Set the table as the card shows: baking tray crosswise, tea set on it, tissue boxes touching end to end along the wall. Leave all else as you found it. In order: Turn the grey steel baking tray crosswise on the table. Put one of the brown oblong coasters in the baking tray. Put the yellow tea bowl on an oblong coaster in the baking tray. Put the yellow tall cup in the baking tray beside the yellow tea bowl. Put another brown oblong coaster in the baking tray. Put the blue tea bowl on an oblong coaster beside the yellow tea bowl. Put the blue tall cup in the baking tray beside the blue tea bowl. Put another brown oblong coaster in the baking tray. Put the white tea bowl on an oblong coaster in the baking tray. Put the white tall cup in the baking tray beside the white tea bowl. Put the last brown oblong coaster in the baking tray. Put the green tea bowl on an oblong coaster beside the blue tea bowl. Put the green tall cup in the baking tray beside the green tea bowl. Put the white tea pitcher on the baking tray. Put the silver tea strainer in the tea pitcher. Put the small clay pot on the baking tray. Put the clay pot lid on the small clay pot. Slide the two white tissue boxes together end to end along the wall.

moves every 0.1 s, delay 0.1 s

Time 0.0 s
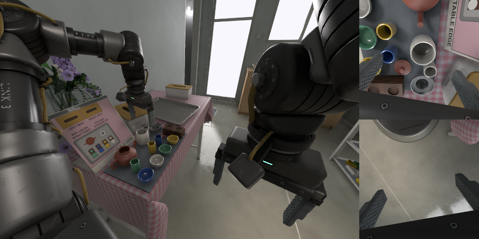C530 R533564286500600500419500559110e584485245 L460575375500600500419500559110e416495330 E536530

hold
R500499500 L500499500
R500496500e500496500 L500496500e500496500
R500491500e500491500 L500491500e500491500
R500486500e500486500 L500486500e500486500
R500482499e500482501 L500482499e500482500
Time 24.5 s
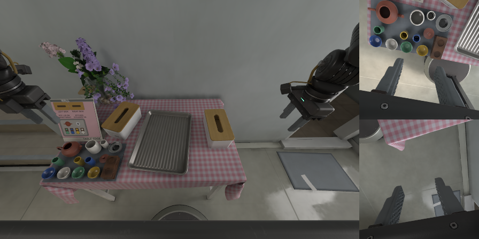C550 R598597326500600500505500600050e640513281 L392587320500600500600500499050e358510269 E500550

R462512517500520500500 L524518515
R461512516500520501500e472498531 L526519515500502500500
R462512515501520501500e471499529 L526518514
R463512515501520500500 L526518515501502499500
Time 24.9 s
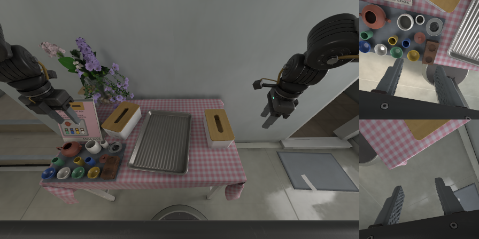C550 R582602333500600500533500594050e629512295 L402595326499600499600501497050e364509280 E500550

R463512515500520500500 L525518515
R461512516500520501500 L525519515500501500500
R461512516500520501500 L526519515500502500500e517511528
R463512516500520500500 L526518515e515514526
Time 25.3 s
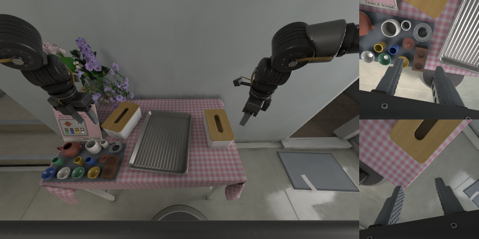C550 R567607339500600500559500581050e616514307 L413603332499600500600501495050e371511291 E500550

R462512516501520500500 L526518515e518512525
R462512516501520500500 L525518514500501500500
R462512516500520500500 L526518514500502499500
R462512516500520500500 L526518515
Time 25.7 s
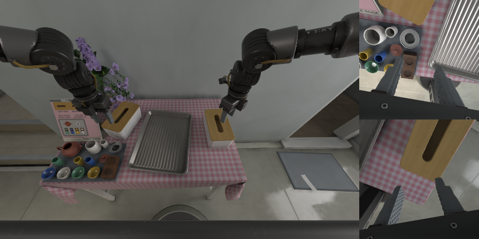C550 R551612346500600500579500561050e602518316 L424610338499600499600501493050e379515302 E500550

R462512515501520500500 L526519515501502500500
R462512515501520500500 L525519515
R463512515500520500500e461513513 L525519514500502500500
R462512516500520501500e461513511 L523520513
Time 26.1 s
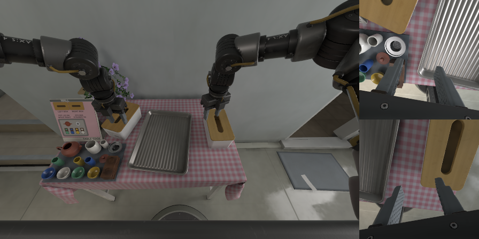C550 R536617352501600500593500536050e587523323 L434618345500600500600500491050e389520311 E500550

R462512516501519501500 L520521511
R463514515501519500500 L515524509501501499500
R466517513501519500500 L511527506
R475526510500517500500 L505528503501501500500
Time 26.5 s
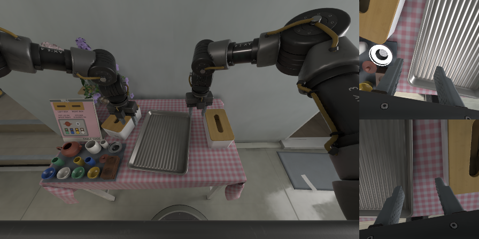C550 R520623359500600500600500509050e570530328 L441627349500600500599500489050e397526318 E500550

R482534507500515500500 L503526501e507515507
R492535504500510500500 L501520501
R498528502501506500500 L501513500500500500500
R500516500501503500500 L500506500
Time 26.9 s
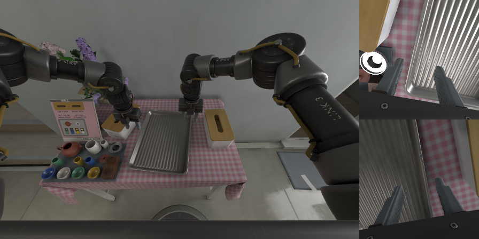C550 R514636361500600499600500490050e560540329 L443637350500600500599500489050e400533321 E500550

hold
hold
L500500499
hold
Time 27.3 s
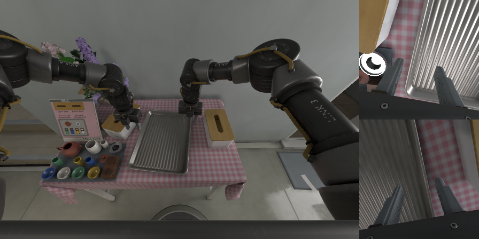C550 R514638361500600500599500489050e560544330 L442638350500600500599500489050e400534322 E500550

R501504500 L501504500
R500512500 L500512499
R500524499 L500524499
R500536499 L500536500e498533504
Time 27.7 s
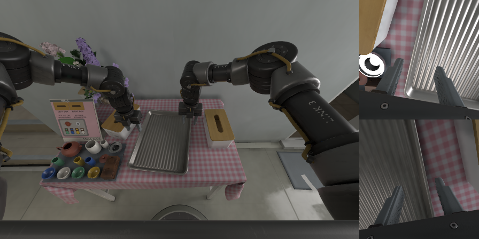C550 R514641362500600500599500489050e560545330 L442641350500600500599500489050e400536322 E500550

R500542499 L499542500
R499542499 L499542499
R500536499 L500536499
R500531498 L500531498e501529500
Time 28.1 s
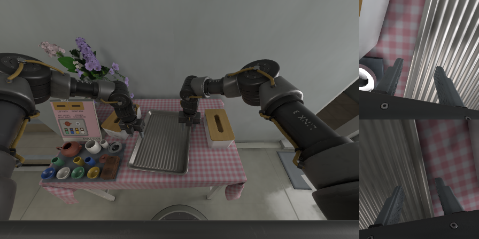C550 R514658361501600500599499489050e557556330 L442658349500600500599500489050e401549323 E500550

R500523499 L500523499e499527499
R500516500 L500516499
R500509500 L500509500
R500504500 L501504500
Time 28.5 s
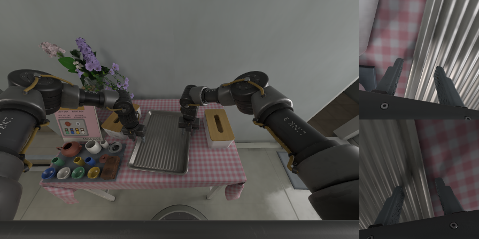C550 R514667361500600500599500489050e555564329 L442667349500600500599500489050e401559324 E500550

hold
L500499500500501500500
hold
L500500500
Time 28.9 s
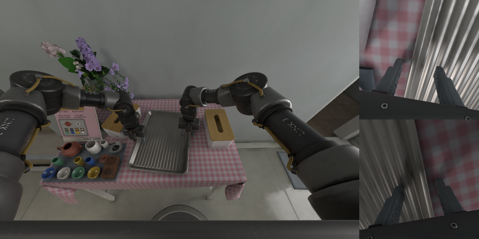C550 R514668361500600500599500489050e555565329 L442667349500600500599500488050e401560324 E500550

R500500500500501500460 L500500500500500500460
R501500500500501500460 L501500500500500500460
R500500500500500500460 L500499500500500500460
R500499500
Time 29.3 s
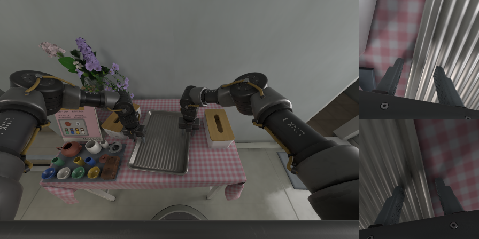C550 R514668361500600500599500488044e555565329 L442667349500600500599500488042e402560324 E500550

R500499499500500500464 L500500500500500500466
R497499499500500501500
hold
L505500500
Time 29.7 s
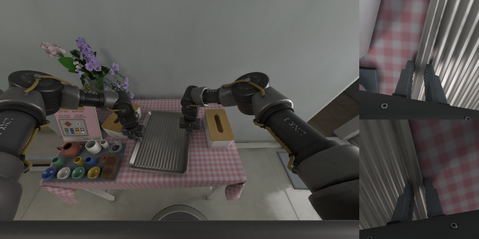C550 R515668361500600500599500488018e556565329 L441667349499600500599500488018e401560324 E500550

hold
hold
R495492496500502500500 L505492503500502500500
R496483493500504500500 L504483506501505500500
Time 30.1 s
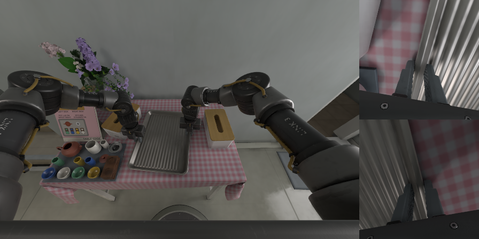C550 R515667361500600500599500488018e556565329 L441667349500600499599500488018e401560323 E500550

R496470490500507500500 L504470510501508500500
R496461487499509500500e509473503 L504461511501510500500
R496456485499510500500e509468503 L505456513501511500500
R496456485499511500500 L505457513501511500500
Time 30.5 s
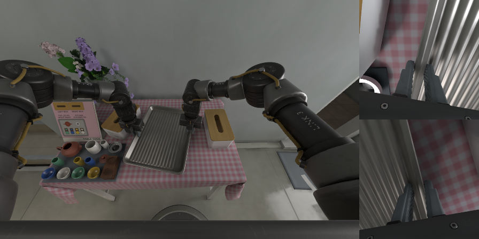C550 R516656357500600501597500477018e561558330 L441655353500600499597500478018e400553323 E500550

R495461483499511500500 L506461513501512500500
R495465480499512500500 L507466512501513500500
R495475475499514500500 L509476512501515500500
R494485472499516500500e502487499 L511486512501517500500
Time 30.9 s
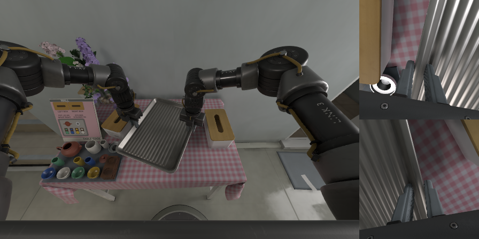C550 R516641350500600501592500461018e567548330 L441641358500600499592499462018e401542323 E500550

R493493470499517500500e497488499 L513493513501518500500
R492495469498518500500 L515496513501519500500
R490496468498518501500 L517497511502519500500
R489497468499518501500e492498500 L518498510502519500500
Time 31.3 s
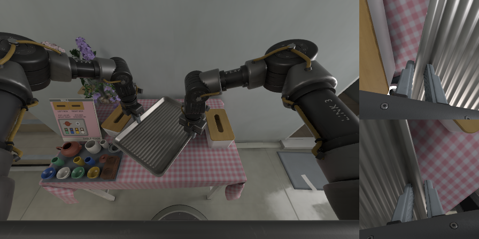C550 R515639337500600501580500440018e569544330 L444639363500600498580499441018e407539325 E500550

R488497469499518501500e486492499 L520498508501519499500
R487497470499518500500e486494500 L521499507501519499500
R485498471499518500500e484500500 L522500506501519499500
R484498473499519501500 L523499506501519499500e518501504
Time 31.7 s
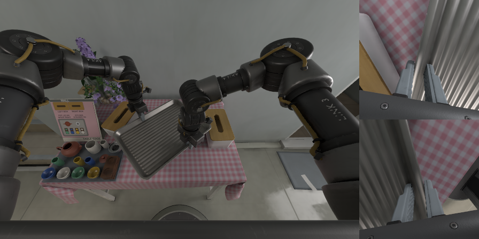C550 R511639325501600501562501422018e566543330 L450639368500600499563500422017e414538327 E500550

R484498474499519501500 L525499504501519499500e518504504
R483498475499518501500 L526499502501519499500
R481498477499518501500e478498498 L526500501501519499500
R480499479499519501500e476493497 L526502501501519499500
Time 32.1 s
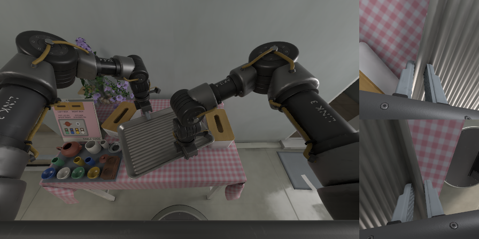C550 R506639313501600501540500408018e559545330 L458639370499600499541500409017e422539328 E500550

R481502482499518501500e476496496 L527504499501519499500e520506503
R482508485500517501500 L525509498500517499500e517513503
R484519489500514501500 L522520497500515499500
R486530493499511501500 L518533496500512499500
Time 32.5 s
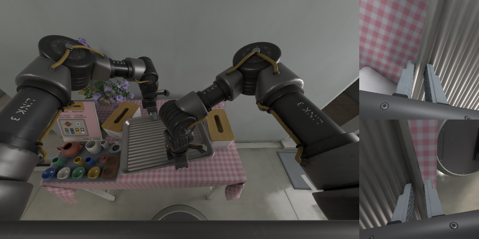C550 R500643305501600501517501401018e549545329 L467642372499600500518500402017e431542330 E500550

R488538497499509501500 L515541497500510499500
R489541500500508501500 L513543498500509499500e514538501
R491534502500507501500e497535497 L511536498500507499500
R493524502500505501500 L508526496501505499500
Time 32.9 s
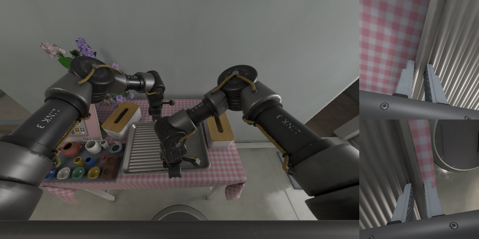C550 R495658302501600500505500400018e542558327 L471657373500600499505499400017e438554330 E500550

R496511503 L507513496
hold
L503501495500501500500
hold
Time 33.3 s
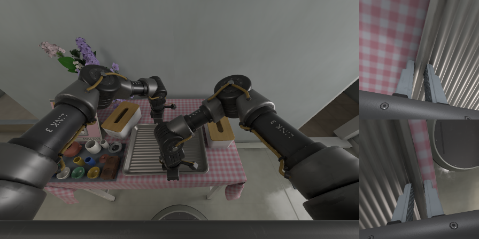C550 R494663302501600500502500400018e542565326 L472662373500600500502500400017e441560330 E500550

hold
R499502505 L503504495
R499505505 L503507495500501499500
R499509504 L503511496
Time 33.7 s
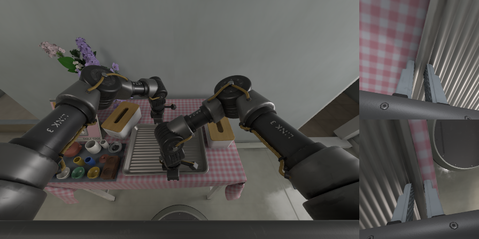C550 R494664302500600500502500400018e542566326 L472663373499600500502500400017e441560330 E500550

R499510503 L503512497
R499508502 L503510497e501512499
R499503501 L502505499e499511499
Le499504500
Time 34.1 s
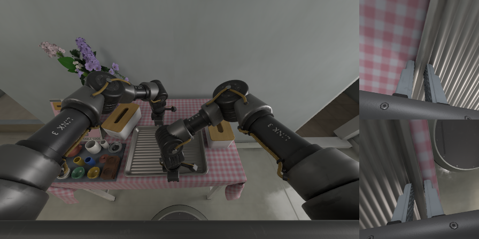C550 R494667301501600500502500400018e541569325 L473667373500600500502500400017e443564329 E500550

hold
hold
R499500501499500500540 L502501499501500500540
R499500501499500500540 L501502499501500500540
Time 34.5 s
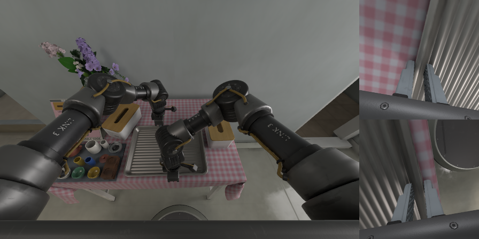C550 R494667302500600501502501400017e541569326 L473667374500600499502499400017e443565329 E500550

R499501501499500500540 L501502498501500500540
R500501500499500500540 L500501500501500500537
R500500499499500500530
L500499500
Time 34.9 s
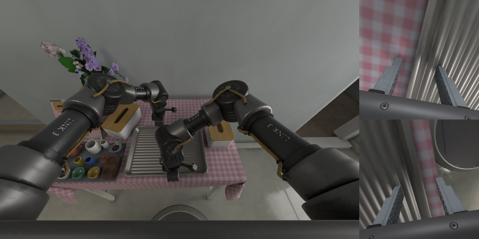C550 R494668302500600500502500400060e541569326 L473668373500600500502500400061e443566329 E500550

hold
hold
hold
hold
R501491500 L499493499
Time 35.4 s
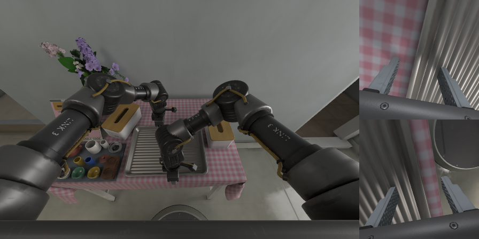C550 R494667302500600500502500400068e542569326 L473667373500600500502500400062e443565329 E500550

R502481501 L498485498
R506471503500499500500 L495477495500497500500
R510467504500497500500 L492475490500494500500
R515470506500492500500 L486479484500489500500
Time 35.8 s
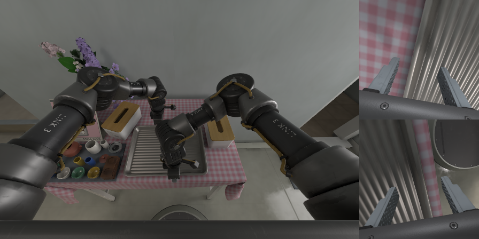C550 R496659303500600500503500400068e543564327 L472661372500600500504500400062e439561330 E500550

R518477507500487500500 L482486480500485499500
R522484509500483500500e522479505 L478491476499482500500
R526487511500481500500 L477493475499482500500
R529490511500481500500 L477495474499482500500
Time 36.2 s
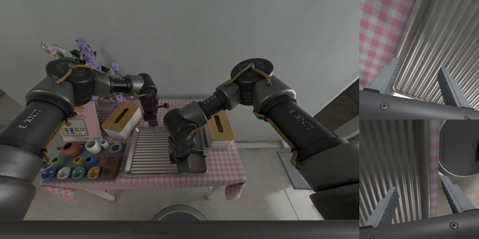C550 R504650306500600500522500402068e551555329 L464655363500600500526500403062e425556330 E500550

R530491512500481500500 L477495473500482500500
R530492512500480500500 L477495473500482500500
R530492512500480499500 L477494473500482500500
R530492512500481499500 L476495473499481500500
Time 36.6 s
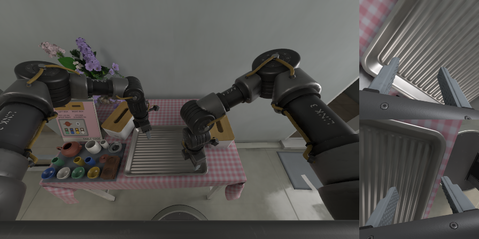C550 R516646311500600500548500413068e564549330 L454653352500600501550501413062e409555327 E500550

R530491512500481500500 L476495474499481500500
R530491512500481500500 L477495474499482500500
R530492512500481500500 L477495473500482500500
R530492512500481500500e531488493 L477494473500482500500
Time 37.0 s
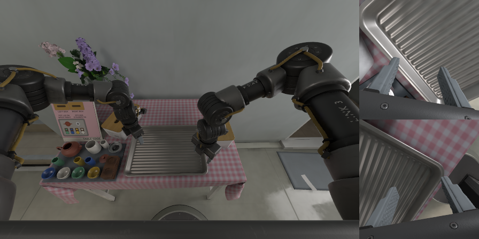C550 R528643316500600500570500429068e578545329 L445651341500600500571500429062e396555322 E500550

R530491512500481500500e533485492 L476495473499482500500
R530491512500481500500 L476495474499482500500
R531491512500480500500 L476495473499481500500
R531492512500480499500 L477495473500482500500
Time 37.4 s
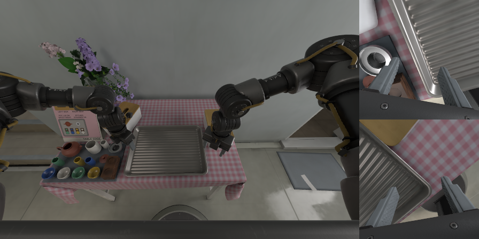C550 R541640321499600500587500451068e592540326 L435649331500600500587500450062e384554315 E500550

R530492513500481499500 L477494473500482500500
R529492512500481500500 L476494473500482500500
R530491512500481500500 L476494474499481500500
R530491512500481500500 L477495474499482500500
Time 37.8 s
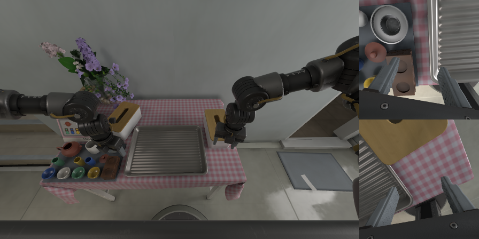C550 R553636326500600500597500477068e604537321 L425647319500600501597500474062e373554306 E500550

R529492511500481500500 L478495475500483501500
R524493510500484500500 L482496479500486501500
R517495507500489500500 L487497485500490500500
R509498504500494500500 L493498492499494500500
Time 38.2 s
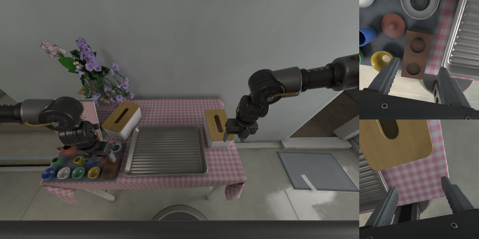C550 R564633330500600500600500500068e614535316 L417645310500600501600500496062e364553298 E500550

hold
hold
hold
hold
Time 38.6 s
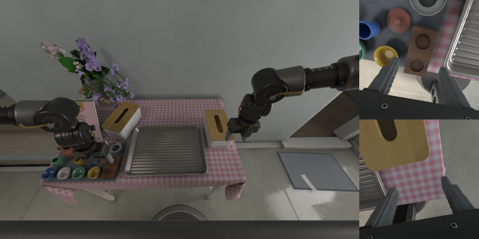C550 R565633331500600500600500504068e616534314 L416644309500600500600500500062e362553295 E500550

L500506500
L500513500
L500521500e501511502
Re498496500 L500526500e502513502
